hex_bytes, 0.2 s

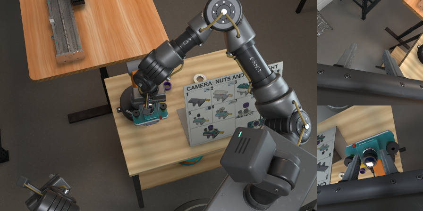R -31 1041 566, 0 100 0, -99 0 -16, 45. L -339 951 253, -47 77 44, 69 0 73, 60. Base. Camera 1308, 0 87 48, 100 0 0

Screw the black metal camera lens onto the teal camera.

8008008008007FC5F8F3580080080080080080074F800800800
